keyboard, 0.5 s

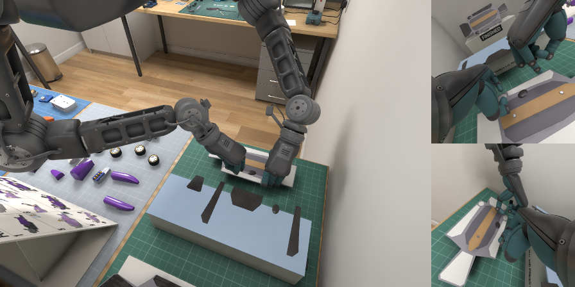R 37 558 415, 3 100 6, 92 0 -40, 0, tips 21 44 80, 17 48 124, 6 44 75, -10 40 66. L 134 580 385, -17 99 2, 38 4 92, 7, tips 17 -32 107, 18 -63 108, 6 -44 74, -10 -40 66. Base. Camera 1470, -2 74 67, 100 2 0

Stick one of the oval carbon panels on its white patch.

R> a24 r7 w11 k1 l1 index 0 -1 -1 L> a31 w22 k3 l8
